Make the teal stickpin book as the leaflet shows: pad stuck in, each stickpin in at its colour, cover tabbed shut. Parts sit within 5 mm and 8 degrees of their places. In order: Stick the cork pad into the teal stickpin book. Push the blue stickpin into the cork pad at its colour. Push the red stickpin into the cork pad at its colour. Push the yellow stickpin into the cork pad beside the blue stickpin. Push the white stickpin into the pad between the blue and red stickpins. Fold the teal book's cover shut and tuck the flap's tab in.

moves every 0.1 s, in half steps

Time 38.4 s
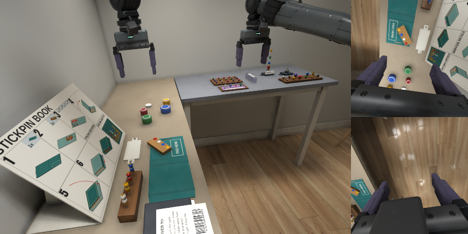C529 R575549438500600500600500510094e625521367 L467540397500600500400500490094e466424336

hold
B501499501
B502497505
B505493511
B508490516
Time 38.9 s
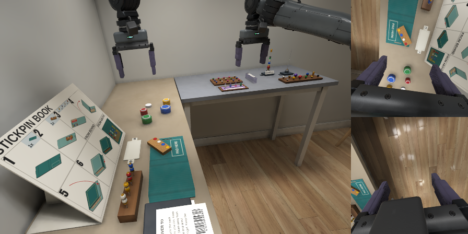C529 R574549438500600500599500511094e625521368 L467540396500600500401500489094e467424336

B510487521
B513484526
B515480531
B518477536
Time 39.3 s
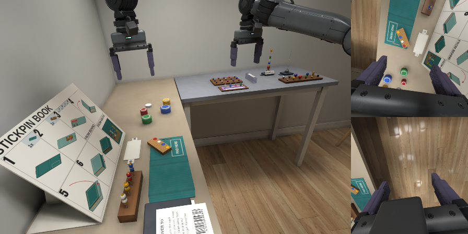C529 R571549442500600500598500518094e626521376 L466540392500600500402500482094e471424331

B520475541
B522472545
B524469550
B527467554
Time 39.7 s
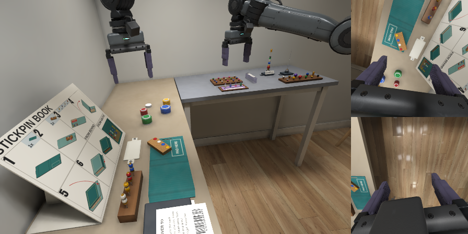C529 R561549449500600500595500533094e626521391 L465540384500600500405500468094e479424325

B529465558
B531463561
B533461564
B534459568
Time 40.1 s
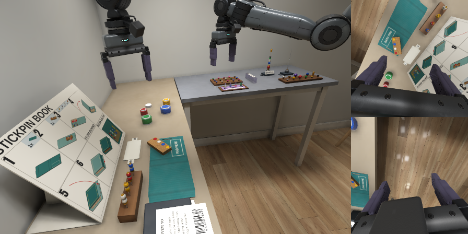C529 R548549455500600500587500550094e622521411 L466540373500600500413500450094e490424318

B536457571
B538455574
B539454576
B540453578
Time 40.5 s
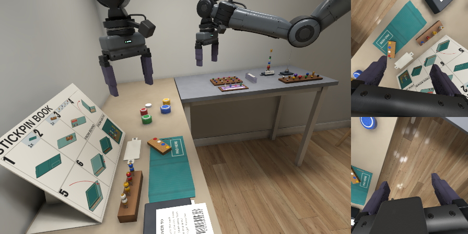C529 R531549460500600500573500568094e613521433 L470540361500600500427500432094e506424312

B541452580
B542451582
B543450583
B543450584
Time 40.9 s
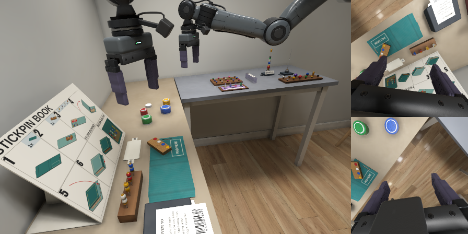C529 R512549459500600500554500584094e598521454 L477540349500600500446500416094e524424311

B543450584
B543450584
B544450584
B544450583
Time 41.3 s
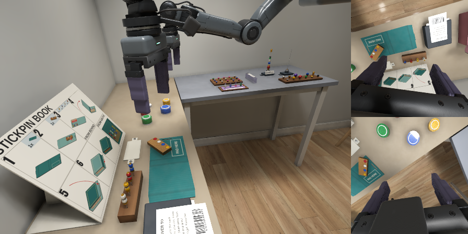C529 R492549454500600500530500595094e577521472 L487540339500600500470500405094e543424314

B543450583
B542451582
B541452581
B540453578
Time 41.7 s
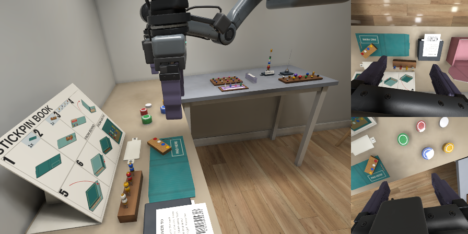C529 R475549445500600500505500600094e552521483 L499540331500600500495500400094e559424322

B539454576
B538455574
B536457572
B535459569
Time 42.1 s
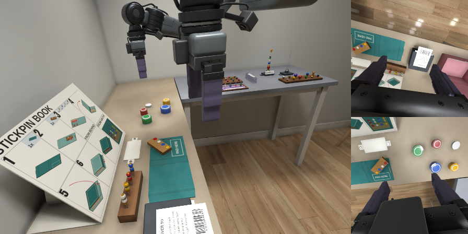C529 R463549434500600500484500599094e529521487 L510540328500600500516500401094e573424332

B533460565
B531462562
B529465558
B527467554
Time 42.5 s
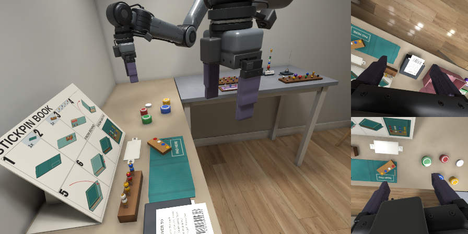C529 R454549422500600500465500594094e508521487 L522540327500600500535500406094e581424343

B525469550
B522472545
B520475541
B518478537
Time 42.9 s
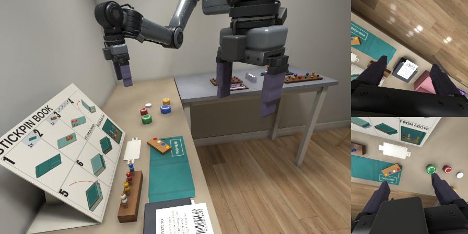C529 R449549411500600500451500587094e493521484 L530540328500600500549500413094e586424352

B516480532
B513483526
B510486521
B507490517
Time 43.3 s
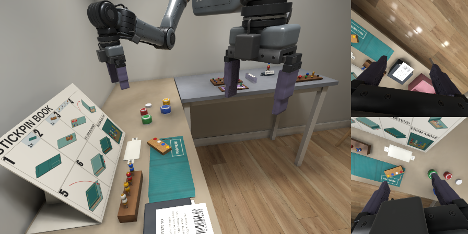C529 R447549404500600500443500582094e485521481 L535540329500600500557500418094e589424358

B505493512
B503496506
hold
hold
